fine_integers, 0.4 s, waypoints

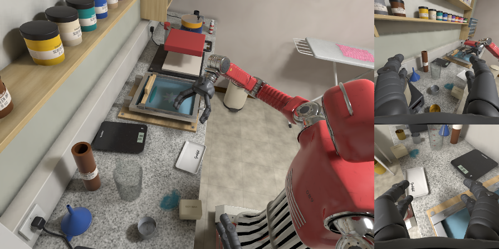R 559 -244 122, 36 72 -60, 90 -44 1, 108, tips 18 -62 146, 18 62 147, -18 62 147, -18 -62 147. L 528 309 322, 62 -78 -7, -79 -62 0, 126, tips 18 74 147, 18 -74 147, -18 -74 147, -18 74 147. Camera 577 432 746, -2 -70 -72, -99 -11 13
55861,-24395,12228,-20821,-13020,-10534,10815,1842,-6232,14643,1842,6183,14662,-1842,6183,14662,-1842,-6181,14663,52810,30854,32246,17486,-8533,16301,12610,1842,7402,14657,1842,-7410,14652,-1842,-7410,14652,-1842,7410,14653

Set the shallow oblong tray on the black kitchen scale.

52770,-13120,8539,-21782,-17011,-5918,10865,1842,-6250,14638,1842,6219,14655,-1842,6219,14655,-1842,-6219,14655,52774,30864,32254,17464,-8544,16306,12610,1842,7402,14656,1842,-7410,14652,-1842,-7410,14652,-1842,7410,14652
